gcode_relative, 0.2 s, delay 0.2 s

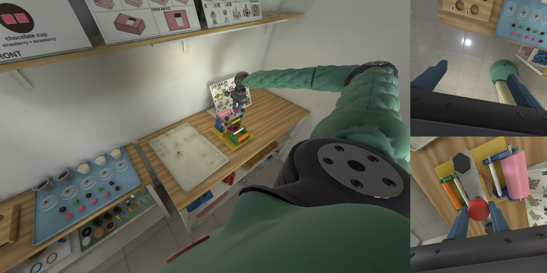R 626 -705 239, 0 0 -100, 99 -16 0, 36. L 625 634 594, 0 0 -100, 0 -100 0, 110. Base. Head -38 47. Camera 122 -49 830, 54 -42 -73, -61 -79 0

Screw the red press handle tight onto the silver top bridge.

T1 G91 G1 X0.8 Y0.2 Z0.4 A0.0 B0.1 C-11.5 S0.3
T2 G91 G1 X0.0 Y0.4 Z-0.2
